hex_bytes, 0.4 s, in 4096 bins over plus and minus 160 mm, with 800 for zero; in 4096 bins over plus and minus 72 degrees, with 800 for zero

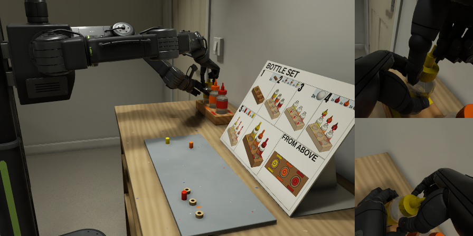R 135 282 1271, -1 100 -1, 83 1 56, 26, tips 12 13 104, 13 66 105, 5 36 59, -8 34 53, -18 33 48. L 133 326 1271, 82 57 4, 5 -1 -100, 38, tips 13 -15 104, 21 -65 105, 6 -66 105, -9 -36 47, -18 -35 42. Base. Camera 406, 0 33 94, 100 0 0

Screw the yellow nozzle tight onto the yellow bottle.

7F68067FC8058023E8AD38008008008008008008008058428018038257FB80080E800800800800800800B4E800800800800800800800800800800800800800800800800800800
